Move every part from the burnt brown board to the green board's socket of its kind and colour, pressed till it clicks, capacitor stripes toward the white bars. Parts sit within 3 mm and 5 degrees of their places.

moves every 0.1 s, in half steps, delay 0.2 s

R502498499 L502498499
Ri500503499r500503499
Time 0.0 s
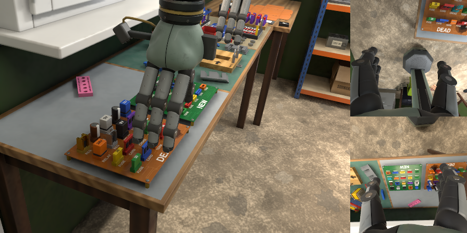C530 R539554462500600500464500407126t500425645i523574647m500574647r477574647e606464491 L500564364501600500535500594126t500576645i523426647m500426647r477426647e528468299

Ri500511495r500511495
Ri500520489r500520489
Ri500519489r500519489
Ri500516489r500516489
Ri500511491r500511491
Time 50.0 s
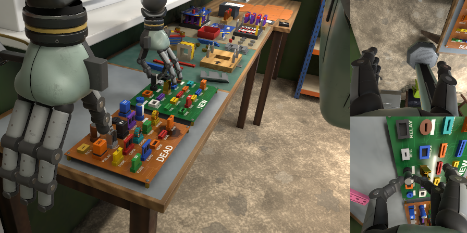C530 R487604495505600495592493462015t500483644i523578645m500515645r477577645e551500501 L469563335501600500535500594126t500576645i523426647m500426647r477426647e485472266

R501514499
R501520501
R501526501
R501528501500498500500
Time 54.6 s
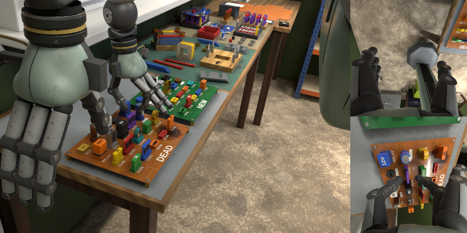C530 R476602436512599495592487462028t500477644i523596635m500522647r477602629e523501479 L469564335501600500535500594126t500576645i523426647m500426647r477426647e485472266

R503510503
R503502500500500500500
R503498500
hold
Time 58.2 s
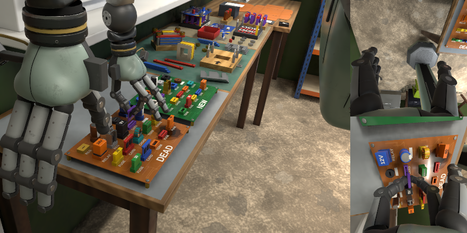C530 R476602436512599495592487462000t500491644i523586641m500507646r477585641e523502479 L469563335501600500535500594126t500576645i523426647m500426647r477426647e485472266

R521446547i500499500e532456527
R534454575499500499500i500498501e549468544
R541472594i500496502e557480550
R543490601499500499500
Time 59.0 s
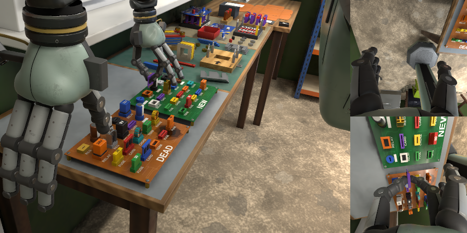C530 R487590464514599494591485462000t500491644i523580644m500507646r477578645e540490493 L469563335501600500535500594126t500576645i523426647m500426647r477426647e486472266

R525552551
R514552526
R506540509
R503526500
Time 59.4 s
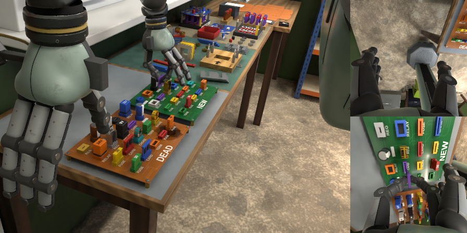C530 R493599479514599493591485462000t500491644i523579645m500507646r477577645e548494499 L469563335501600500535500594126t500576645i523426647m500426647r477426647e486472266

R501512499
hold
hold
hold
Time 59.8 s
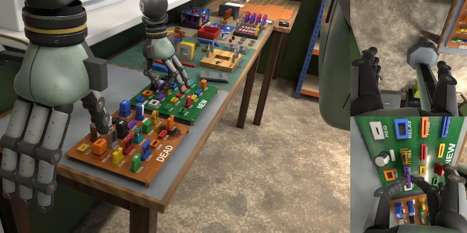C530 R493605479514599494591485462000t500491644i523579645m500507646r477577645e547498499 L469563335501600500535500594126t500576645i523426647m500426647r477426647e485472266

hold
hold
R500498497
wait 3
R501502499500500497500
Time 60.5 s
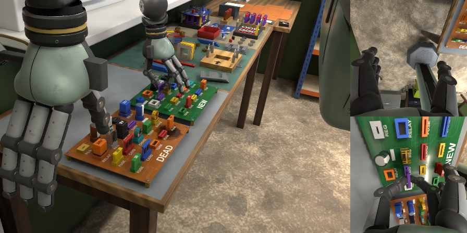C530 R493604479514599494591485462000t500491644i523579645m500507646r477577645e547498499 L469563335501600500535500594126t500576645i523426647m500426647r477426647e485472266

R500504500500498497500
R500506500
R501506501
R503508500
R501510499
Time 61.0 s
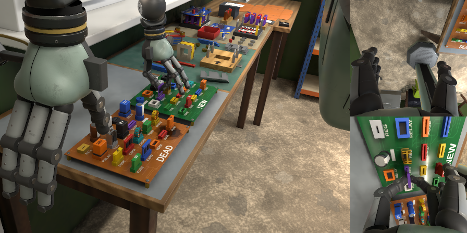C530 R493605479515599494592484463000t500491644i523579645m500507646r477577645e546498498 L469563335501600500535500594126t500576645i523426647m500426647r477426647e485472266

R500512500
R500516500
R500520500
R500520500
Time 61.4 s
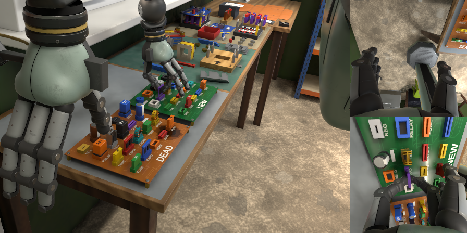C530 R493607479515599494592484463000t500491644i523579645m500507646r477577645e545499498 L469563335501600500535500594126t500576645i523426647m500426647r477426647e485472266

Rt500520489m500463475
R501518501t500521488
hold
R503516500
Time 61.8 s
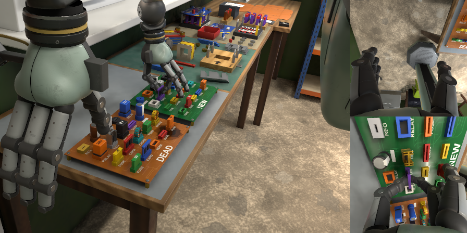C530 R493608479515599494591484463000t500492643i523579645m500508646r477577645e544500498 L469563335501600500535500594126t500576645i523426647m500426647r477426647e485472266

R503510500
R503504500
R503500500
R501498499
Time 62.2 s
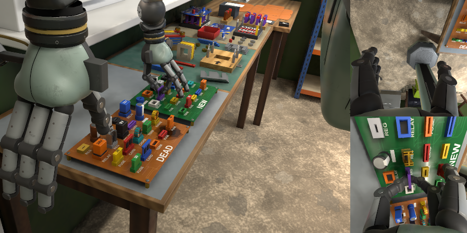C530 R493608479515599494591484463000t500492643i523579645m500508646r477577645e544500498 L469564335501600500535500594126t500576645i523426647m500426647r477426647e485473266

R501498499
hold
hold
R501498499500500503500
R503496497501500504500
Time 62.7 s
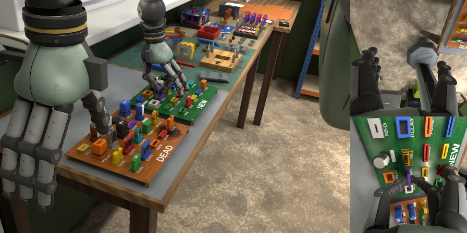C530 R493608479515599494591483463000t500492643i523579645m500507646r477577645e545500498 L469563335501600500535500594126t500576645i523426647m500426647r477426647e486472266

R503494497
R501494499
hold
hold
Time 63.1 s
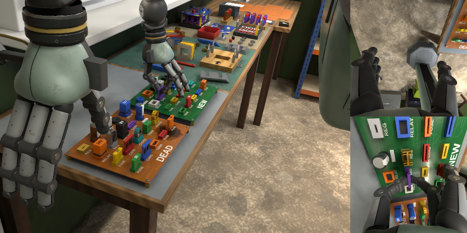C530 R493608479514599495592485463000t500492644i523579645m500507646r477577645e546500499 L469563335501600500535500594126t500576645i523426647m500426647r477426647e485472266

R501496499t500512494m500480490
R501498499t500501500m500499500
Rt500499500m500501500
hold
Rt500500499m500500499
Rt500499499m500500499
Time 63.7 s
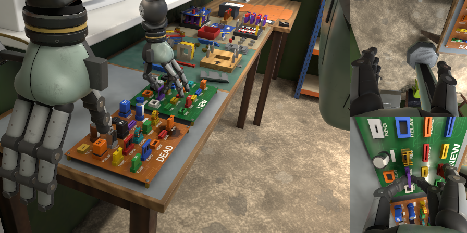C530 R493607479513599494592485463002t500490644i523579645m500509647r477577645e546500499 L469563335501600500535500594126t500576645i523426647m500426647r477426647e486472266

R503496500t500495499i500502499m500504499r500502499
R501490499t500490500i500512493m500509499r500512494
R501476496t500491501i500517490m500508500r500517491
R500462486t500495501i500516489r500514492
R496456459i500512491m500501501r500513491
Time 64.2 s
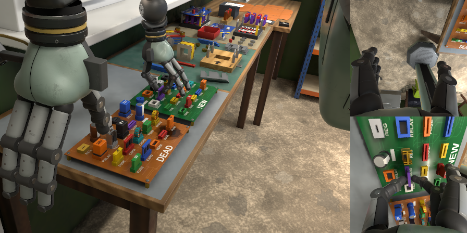C530 R493606479514599494592485463014t500484644i523585642m500515646r477584642e546499499 L469563335501600500535500594126t500576645i523426647m500426647r477426647e486472266

R492462432500500503500i500508493r500509493
R490476415501500504500r500507494
R488490405503502506500i500503497
R488498402504502507500e458498471
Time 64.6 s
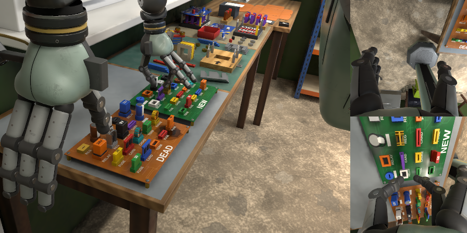C530 R492598469512599495592487463020t500480644i523600631m500518647r477600632e546496498 L469563335501600500535500594126t500576645i523426647m500426647r477426647e485472266

R490500401503500509500r500503497e457500470
R490500404501500507500e454502464
R490506407500500506500
R491518419501500504500
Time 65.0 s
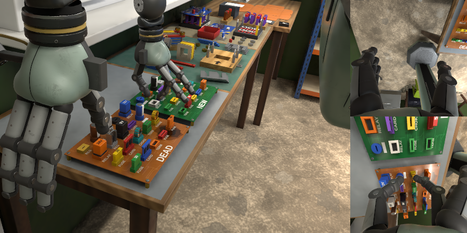C530 R489598450508600497592492462020t500480644i523602629m500518647r477600631e538495493 L469563335501600500535500594126t500576645i523426647m500426647r477426647e485472266

R494530436
R498538463
R500538486
R501530499
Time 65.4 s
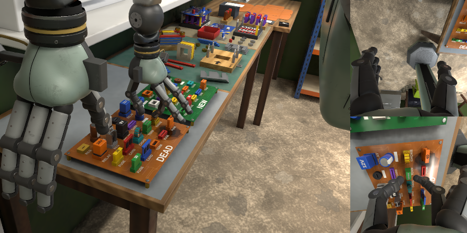C530 R487602433505600498592495462020t500480644i523602629m500518647r477600631e528498484 L469563335501600500535500594126t500576645i523426647m500426647r477426647e485472266

R503518500
R501508501
hold
hold
